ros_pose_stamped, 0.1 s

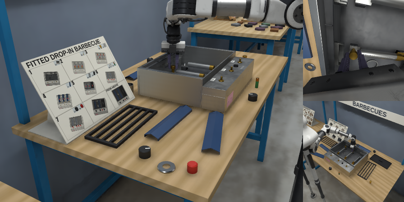R 762 -155 81, 0 1 -100, -93 -36 0, 24. Base. Camera 149 1122 543, 46 -79 -42, -87 -49 -2
pose: {position: {x: 0.7621, y: -0.1554, z: 0.0807}, orientation: {x: -0.824, y: 0.566, z: 0.002, w: 0.003}}
gripper: {position: 0.0235}
base: {forward: 0.0000, left: 0.0000, turn_left: 0.000}

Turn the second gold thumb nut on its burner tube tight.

pose: {position: {x: 0.7616, y: -0.1563, z: 0.0807}, orientation: {x: -0.661, y: 0.750, z: 0.004, w: -0.001}}
gripper: {position: 0.0000}
base: {forward: -0.0002, left: 0.0002, turn_left: 0.000}
